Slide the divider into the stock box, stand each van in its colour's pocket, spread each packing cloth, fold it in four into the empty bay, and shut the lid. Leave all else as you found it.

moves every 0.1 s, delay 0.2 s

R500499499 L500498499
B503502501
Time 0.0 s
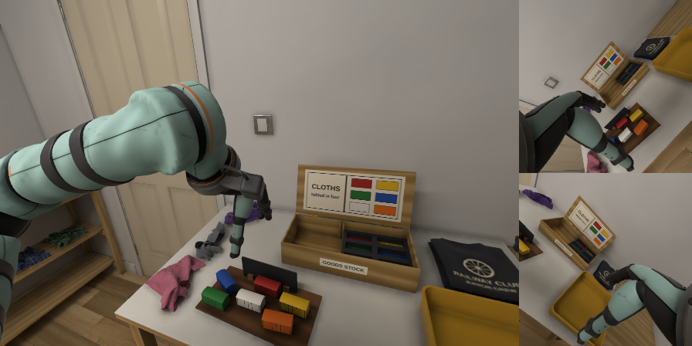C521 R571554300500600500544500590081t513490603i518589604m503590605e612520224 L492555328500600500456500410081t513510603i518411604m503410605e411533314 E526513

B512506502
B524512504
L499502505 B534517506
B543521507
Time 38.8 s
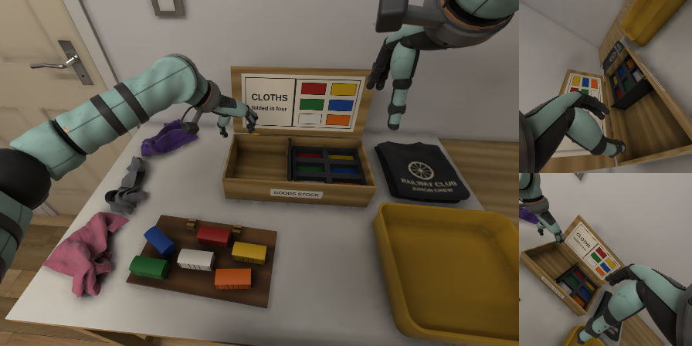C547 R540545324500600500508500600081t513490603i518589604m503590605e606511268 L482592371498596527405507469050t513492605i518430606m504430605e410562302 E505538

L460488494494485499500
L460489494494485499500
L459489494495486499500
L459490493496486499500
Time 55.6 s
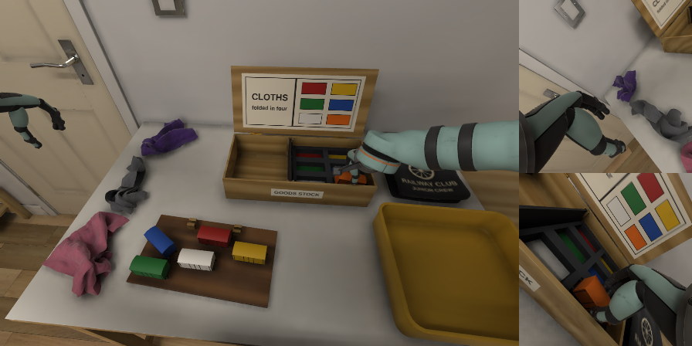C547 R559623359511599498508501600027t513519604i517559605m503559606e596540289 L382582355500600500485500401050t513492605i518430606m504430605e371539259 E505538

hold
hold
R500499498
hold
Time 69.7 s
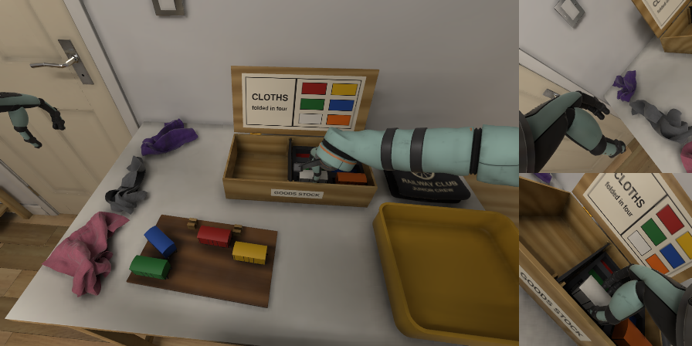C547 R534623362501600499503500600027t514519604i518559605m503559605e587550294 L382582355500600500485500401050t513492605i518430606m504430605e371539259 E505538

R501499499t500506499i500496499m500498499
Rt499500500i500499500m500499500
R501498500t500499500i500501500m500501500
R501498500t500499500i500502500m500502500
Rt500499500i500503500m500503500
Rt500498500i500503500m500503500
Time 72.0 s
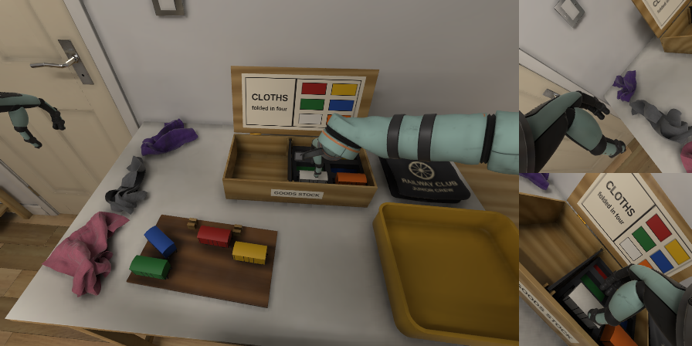C547 R534615362501600499503501600036t513515605i518563605m504564606e588543293 L382582355500600500485500401050t513492605i518430606m504430605e371539259 E505538

R480484473499502500500
R475491468
R473496467500502500500
R474499466500503500500
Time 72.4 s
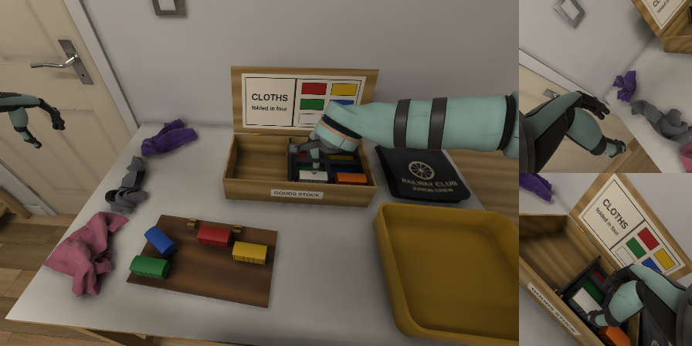C547 R528605354501600499505501600042t513512605i518567605m503567606e587536293 L382582355500600500485500401050t513492605i518430606m504430605e371539259 E505538

R474499466e485498505
R474499466500502500500e482499506
R474498466500502500500
R473498466499502500500
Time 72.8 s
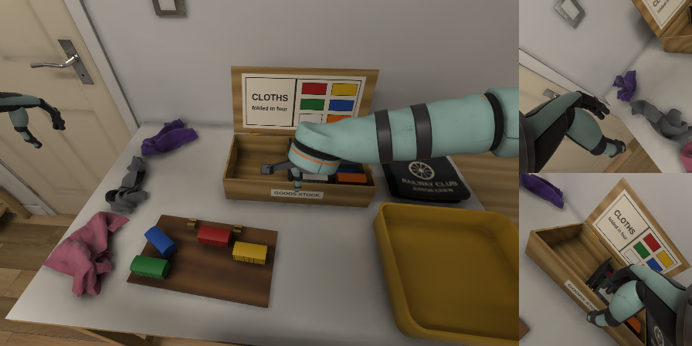C547 R516606340501600500508500600042t513512605i518567605m503567606e580534295 L382582355500600500485500401050t513492605i518430606m504430605e371539259 E505538

R473498466499502500500
R474500466500503500500
R475501467500503501500
R477508469
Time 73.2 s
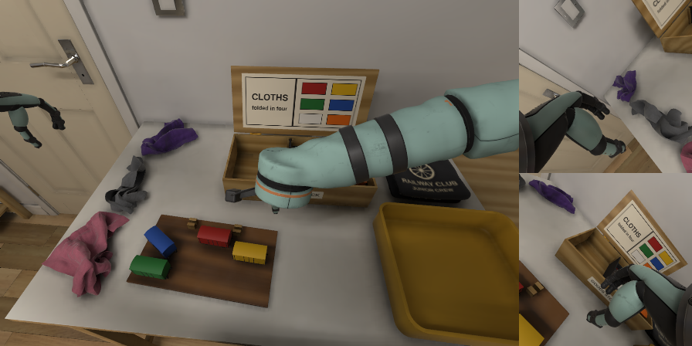C547 R505605326501600499511500599042t513512605i518567605m503567606e571532297 L382582355500600499485500401050t513492605i518430606m504430605e371539259 E505538

R480515473500501500500e467504502
R486522481500501500500e470505501
R492526489e478509501
R498526495e485511501
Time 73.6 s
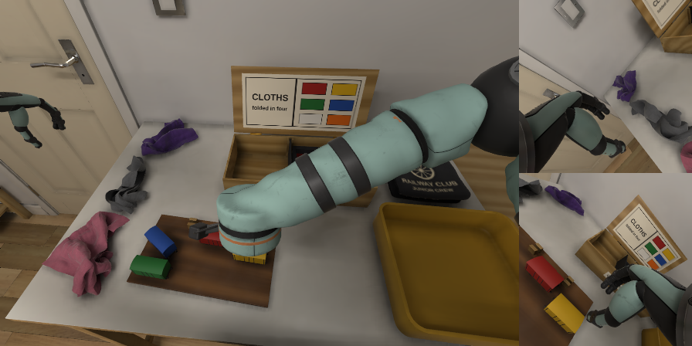C547 R494611312500600500514500599042t513512605i518567605m503567606e554533298 L383582355500600500485500401050t513492605i518430606m504430605e371539259 E505538

R501524498e489511501
R501520499500501500500e489508500
R501517498e491508500
R501513498
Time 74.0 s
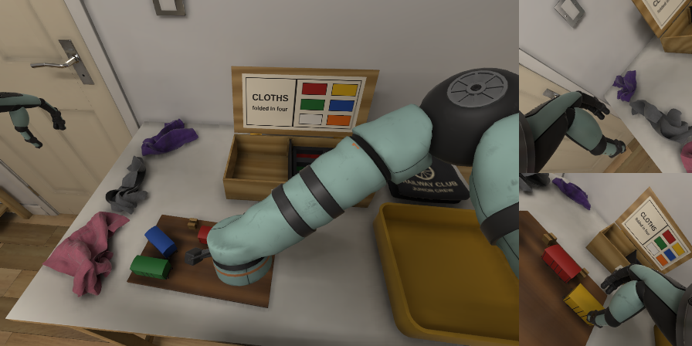C547 R492623310500600500515500599042t513512605i518567605m503567606e548537299 L383582355500600499485499401050t513492605i518430606m504430605e371539259 E505538

R501510499
R501506500
R501503499e497500500
Re498498500
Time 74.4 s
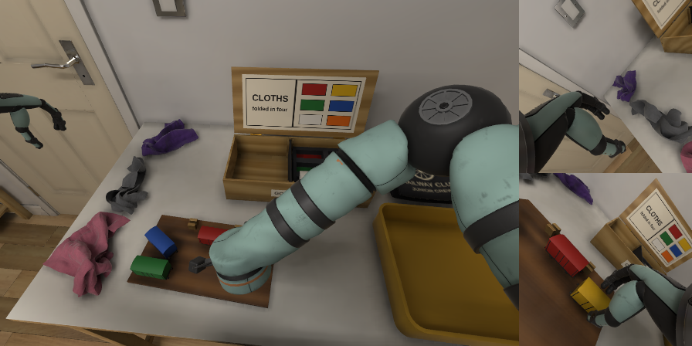C547 R492629311500600500515500599042t513512605i518567605m503567606e547540299 L383582355500600500485500401050t513492605i518430606m504430605e371539259 E505538

hold
hold
hold
Rt500504500i500497500m500497500
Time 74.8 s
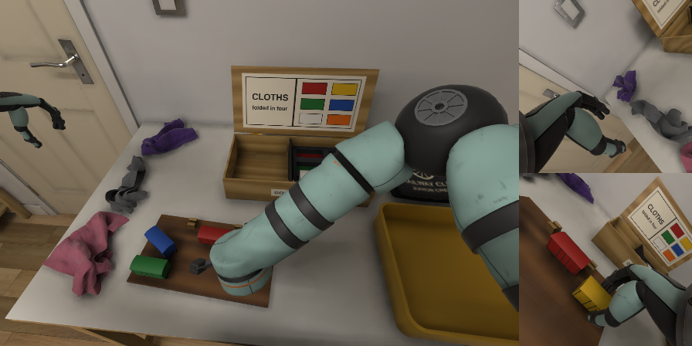C547 R492629310500600500515500599042t513512605i518567605m503567606e546539299 L383582355500600500485500401050t513492605i518430606m504430605e371539259 E505538

Rt500506500i500495500m500494500
Rt500506500
Rt500505500i500495500m500494500
Rt500505500i500495500m500494500
Rt500505500i500495500m500494500
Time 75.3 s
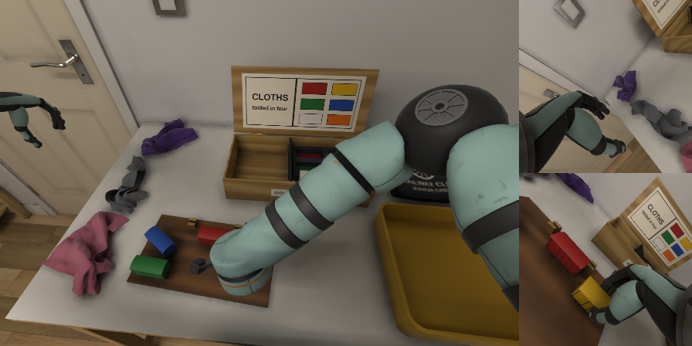C547 R492629310500600500515500599033t513517605i518563605m503561606e546539299 L383582355500600500485500401050t513492605i518430606m504430605e371539259 E505538

Rt500501500i500499500m500499500
Rt500506498i499497499m500498498
Rt501510497i499495498m500497498
Rt501513497i499493498m500496498
hold
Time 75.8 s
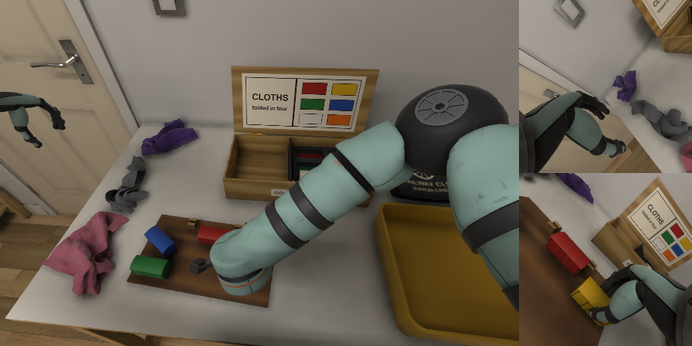C547 R492629310500600500515500599029t513518605i518560606m503559606e546539299 L383582355500600500485500401050t513492605i518430606m504430605e371539259 E505538

Rt500511498i500494499
hold
hold
R501494499
